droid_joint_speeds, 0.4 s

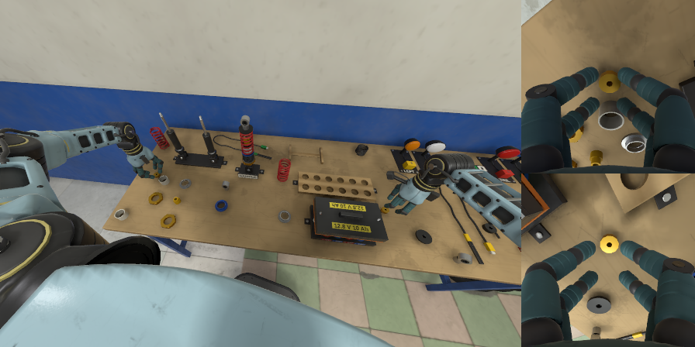R joints 66 50 -81 71 -102 77 -140, 539 -348 868, -1 0 -100, 94 -33 -1, 24, tips 19 -20 131, 19 20 131, -19 20 131, -19 -19 131. L joints 78 77 -114 62 -74 58 -38, 395 607 837, 0 0 -100, 95 -32 0, 18, tips 18 17 131, 19 -17 131, -19 -18 131, -19 18 131. Torso joints 755. Base. Camera 123 24 1445, 55 19 -81, 32 -95 0

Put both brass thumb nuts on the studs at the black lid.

[-0.05, -0.04, -0.01, -0.07, -0.01, -0.06, -0.02, 0.79, 0.000, 0.000, 0.000, 0.000, 0.000, 0.000, 0.000, 0.000, 0.000, 0.000, 0.000, 0.000, 0.00, 0.00, 0.00, 0.00, 0.00, 0.00, 0.00, 0.84, 0.000, 0.000, 0.000, 0.000, 0.000, 0.000, 0.000, 0.000, 0.000, 0.000, 0.000, 0.000, 0.000, 0.000, 0.000, 0.000]
